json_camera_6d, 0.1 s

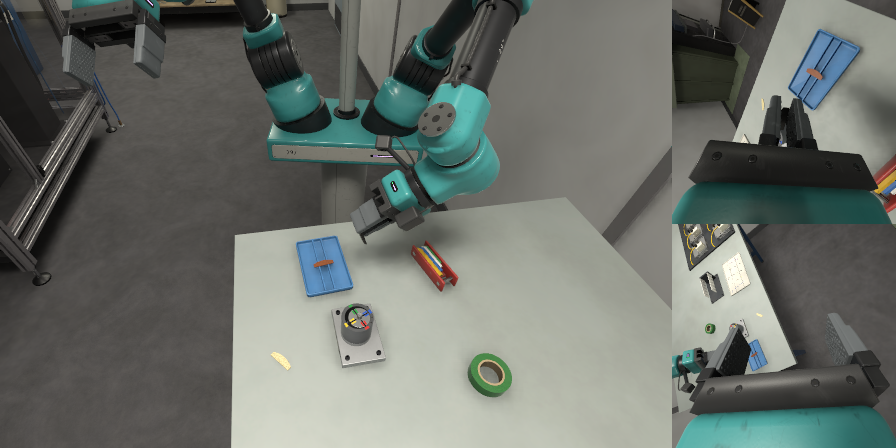R -295 -207 481, 0 99 -13, -98 3 19, 94. L 46 -3 618, -78 48 40, 55 23 80, 11. Camera 1431, 2 -70 -71
{"right": {"position": [-0.295, -0.207, 0.481], "rotation": [-0.194, -0.124, -0.973, -0.981, 0.029, 0.192], "gripper": 0.094}, "left": {"position": [0.046, -0.003, 0.618], "rotation": [-0.297, -0.844, 0.447, 0.551, 0.231, 0.802], "gripper": 0.011}}

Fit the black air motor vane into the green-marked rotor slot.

{"right": {"position": [-0.295, -0.207, 0.481], "rotation": [-0.194, -0.124, -0.973, -0.981, 0.029, 0.192], "gripper": 0.094}, "left": {"position": [0.043, 0.006, 0.604], "rotation": [-0.381, -0.917, 0.120, 0.232, 0.031, 0.972], "gripper": 0.009}}
